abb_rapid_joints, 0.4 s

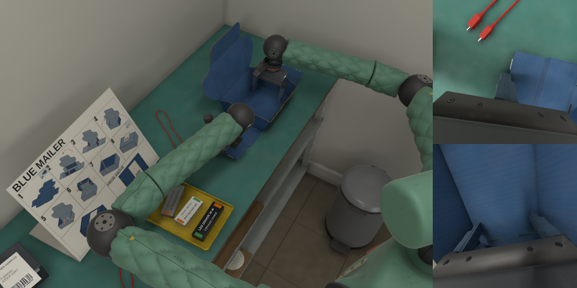R joints 75 51 -71 90 86 -95 -72, 847 -353 16, -3 9 -100, 94 34 0, 100. L joints 83 25 -86 109 66 -99 102, 734 -26 23, 30 14 -94, 35 -94 -3, 0. Torso joints 463. Base. Camera 36 543 1127, 50 -40 -77, -62 -79 1
T_ROB_R: MoveAbsJ [75.2,50.9,-70.9,90.1,85.6,-95.5,-72.2], vmax, fine, tool0;
T_ROB_R: g_MoveTo 100.4;
T_ROB_L: MoveAbsJ [83.5,24.9,-85.6,109.0,65.9,-99.4,101.7], vmax, fine, tool0;
T_ROB_L: g_MoveTo 0.0;
Set_torso [462.7];
Set_base [0.0,0.0,0.0];

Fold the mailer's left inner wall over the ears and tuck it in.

T_ROB_R: MoveAbsJ [74.4,50.9,-71.1,89.9,85.5,-94.5,-72.6], vmax, fine, tool0;
T_ROB_L: MoveAbsJ [81.3,29.3,-81.4,114.4,59.0,-87.7,105.9], vmax, fine, tool0;
Set_torso [460.4];
